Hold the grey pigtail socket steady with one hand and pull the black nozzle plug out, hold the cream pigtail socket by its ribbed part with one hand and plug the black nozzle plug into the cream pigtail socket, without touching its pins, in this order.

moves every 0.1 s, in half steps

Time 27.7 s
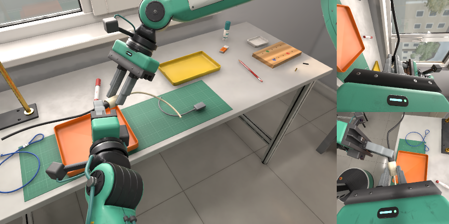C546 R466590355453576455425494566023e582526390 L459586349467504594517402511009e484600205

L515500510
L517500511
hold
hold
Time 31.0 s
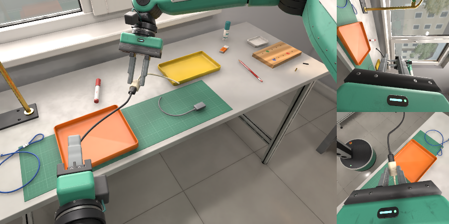C546 R477598379485578439401490512022e575538393 L456582318468505595517402511028e477597174

R538514523506462501500
R540514524504462500500
R537514524504462500500
R537514524504462500500
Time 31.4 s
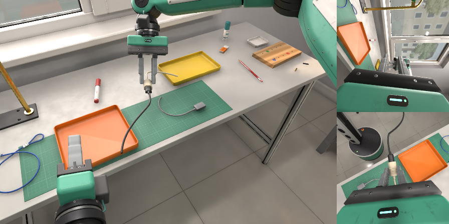C546 R484602385501580440402489484022e572538393 L456581318468505595517402511028e477597174

R539512525506460501500
R537512524506462501500
R538514527506462501500
R538514527504462500500
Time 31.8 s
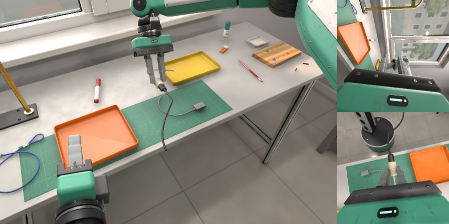C546 R491604390516582444409489459022e570539392 L456581318468505595517402511028e477597174

R535514528504462500500
R536514526504462500500
R536514526506462501500
R537512529506462501500
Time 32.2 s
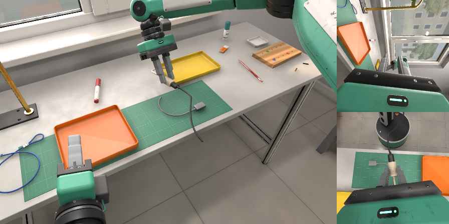C546 R499608397531584455427491432022e568539392 L456582318468505595517402511028e477597174

R537512529504462500500
R535514528504462500500
R535516528506460501500e491486495
R534514530506462501500e494484494
